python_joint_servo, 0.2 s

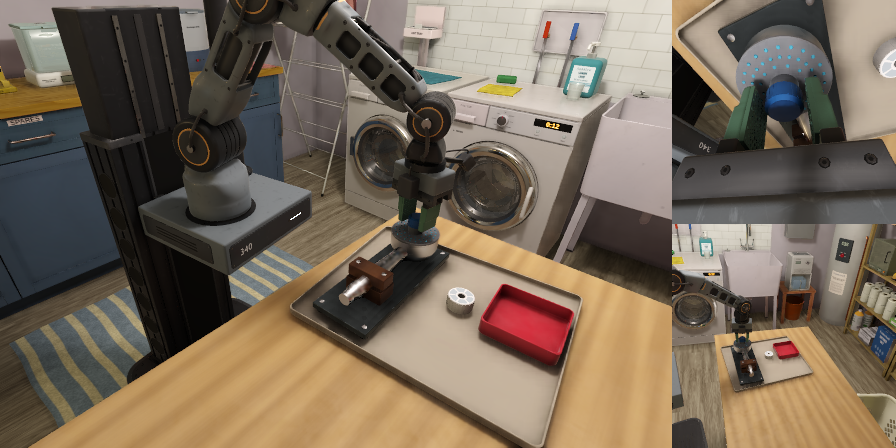R joints -11 23 103 0 53 120, 501 85 106, 0 0 -100, 95 -32 0, 39. Torso joints 427. Base. Camera 709 -529 468, -46 73 -52, 84 54 2
arm.servo_j([-0.192, 0.404, 1.801, -0.004, 0.933, 2.090])
arm.gripper.move(0.039)
torso.move(0.427)
base.move(0.000, 0.000, 0.000)

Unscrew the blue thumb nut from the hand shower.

arm.servo_j([-0.192, 0.404, 1.801, -0.004, 0.933, 2.088])
arm.gripper.move(0.028)
